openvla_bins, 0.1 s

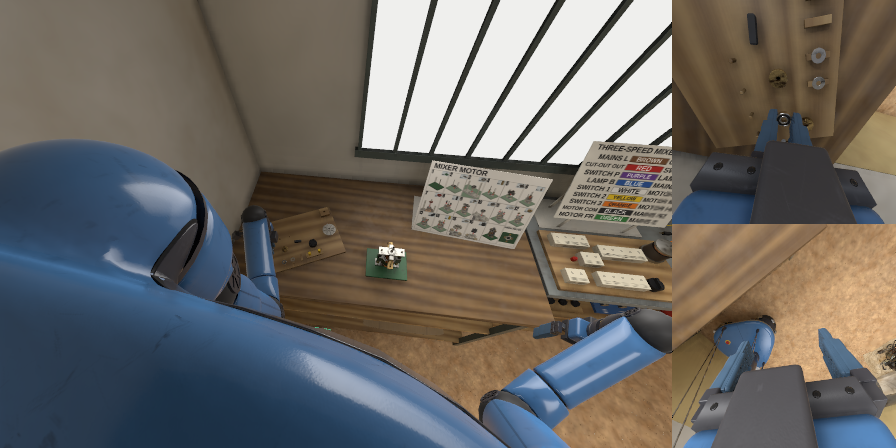R 592 318 650, 0 53 85, 87 42 -27, 94. L -257 96 962, 0 53 85, -2 85 -53, 20. Base. Head 30 58. Camera 921, 0 -53 -85

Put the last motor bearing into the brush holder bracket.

128 128 128 128 128 128 255 136 125 123 128 128 128 1 128 128 128 128 128
